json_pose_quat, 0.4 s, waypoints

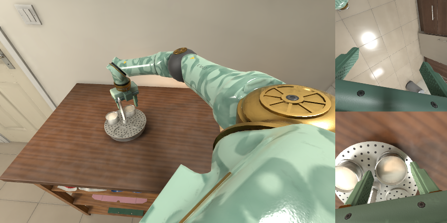R 564 -391 81, -1 -1 -100, -29 -96 1, 66. L 350 208 328, -19 48 -86, 4 88 48, 110. Base. Head -53 46. Camera 88 -65 610, 42 -56 -72, -80 -60 0
{"right": {"position": [0.564, -0.391, 0.081], "rotation": [0.004, 0.989, -0.148, -0.002], "gripper": 0.066}, "left": {"position": [0.350, 0.208, 0.328], "rotation": [0.098, 0.004, -0.964, -0.248], "gripper": 0.110}, "base": [0.000, 0.000, 0.000], "head": [-0.933, 0.798]}

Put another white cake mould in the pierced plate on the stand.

{"right": {"position": [0.544, -0.422, 0.131], "rotation": [0.004, 0.988, -0.153, -0.002]}, "left": {"position": [0.349, 0.208, 0.328], "rotation": [0.093, 0.005, -0.965, -0.244]}}
